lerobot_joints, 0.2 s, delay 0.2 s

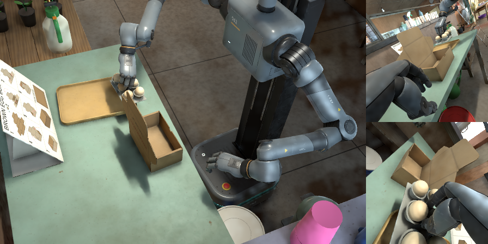R joints 35 79 -45 123 81 -43 -27, 540 -198 912, 23 -5 -97, 34 94 3, 0, tips 16 36 123, 24 54 124, 6 45 63, -14 43 57. L joints -23 49 20 123 102 -68 -44, 408 315 891, 6 -38 -92, -62 71 -33, 31, tips 17 -23 124, 26 -71 125, 6 -70 124, -15 -71 121. Torso joints 645. Base. Camera 962 914 2080, -35 -54 -76, -87 49 4
{"right_j1.pos": 34.5, "right_j2.pos": 78.7, "right_j3.pos": -45.3, "right_j4.pos": 122.5, "right_j5.pos": 81.2, "right_j6.pos": -42.8, "right_j7.pos": -26.6, "right_grip.pos": 0, "right_thumb_x.pos": 15.7, "right_thumb_y.pos": 36.1, "right_thumb_z.pos": 122.7, "right_index_x.pos": 24.2, "right_index_y.pos": 54.5, "right_index_z.pos": 124.1, "right_middle_x.pos": 5.6, "right_middle_y.pos": 44.9, "right_middle_z.pos": 63.4, "right_ring_x.pos": -13.5, "right_ring_y.pos": 42.6, "right_ring_z.pos": 56.6, "left_j1.pos": -23.4, "left_j2.pos": 49.1, "left_j3.pos": 20.1, "left_j4.pos": 122.7, "left_j5.pos": 101.9, "left_j6.pos": -68.2, "left_j7.pos": -43.9, "left_grip.pos": 32, "left_thumb_x.pos": 16.9, "left_thumb_y.pos": -23.0, "left_thumb_z.pos": 123.8, "left_index_x.pos": 25.7, "left_index_y.pos": -70.8, "left_index_z.pos": 124.9, "left_middle_x.pos": 5.6, "left_middle_y.pos": -70.5, "left_middle_z.pos": 124.4, "left_ring_x.pos": -14.7, "left_ring_y.pos": -71.1, "left_ring_z.pos": 121.0, "t1.pos": 644.6, "forward.pos": 0.0, "left.pos": 0.0, "turn_left.pos": 0.0}

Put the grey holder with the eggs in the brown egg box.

{"right_j1.pos": 37.1, "right_j2.pos": 68.9, "right_j3.pos": -50.2, "right_j4.pos": 127.6, "right_j5.pos": 63.1, "right_j6.pos": -47.8, "right_j7.pos": -9.3, "right_grip.pos": 0, "right_thumb_x.pos": 20.3, "right_thumb_y.pos": 54.1, "right_thumb_z.pos": 116.5, "right_index_x.pos": 23.2, "right_index_y.pos": 37.7, "right_index_z.pos": 116.3, "right_middle_x.pos": 5.6, "right_middle_y.pos": 44.9, "right_middle_z.pos": 64.1, "right_ring_x.pos": -13.3, "right_ring_y.pos": 41.8, "right_ring_z.pos": 57.0, "left_j1.pos": -23.4, "left_j2.pos": 49.1, "left_j3.pos": 20.1, "left_j4.pos": 122.6, "left_j5.pos": 101.9, "left_j6.pos": -68.2, "left_j7.pos": -43.9, "left_grip.pos": 32, "left_thumb_x.pos": 17.0, "left_thumb_y.pos": -23.5, "left_thumb_z.pos": 123.0, "left_index_x.pos": 25.6, "left_index_y.pos": -70.9, "left_index_z.pos": 124.9, "left_middle_x.pos": 5.6, "left_middle_y.pos": -70.5, "left_middle_z.pos": 124.4, "left_ring_x.pos": -14.5, "left_ring_y.pos": -71.4, "left_ring_z.pos": 121.2, "t1.pos": 644.6, "forward.pos": 0.0, "left.pos": 0.0, "turn_left.pos": 0.0}
